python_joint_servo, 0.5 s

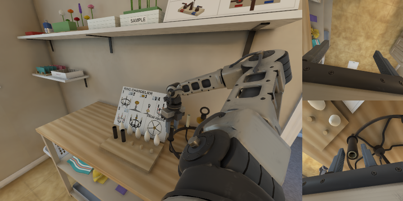R joints 41 118 -67 104 -74 64 17, 226 -574 1004, 1 -1 -100, -50 -87 1, 40. L joints 149 14 -119 75 -34 98 -130, 398 67 1327, 0 0 -100, 0 100 0, 110. Torso joints 477. Base. Head -62 24. Camera 83 -82 1385, 43 -81 -41, -88 -47 0
right.servo_j([0.718, 2.067, -1.168, 1.820, -1.291, 1.119, 0.295])
right.gripper.move(0.040)
left.servo_j([2.604, 0.242, -2.078, 1.314, -0.586, 1.716, -2.265])
left.gripper.move(0.110)
torso.move(0.477)
base.move(0.000, 0.000, 0.000)
head.move(-1.083, 0.418)

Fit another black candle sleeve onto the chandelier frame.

right.servo_j([0.741, 2.135, -1.022, 1.830, -1.214, 1.296, 0.525])
left.servo_j([2.603, 0.243, -2.079, 1.318, -0.587, 1.712, -2.264])
torso.move(0.478)
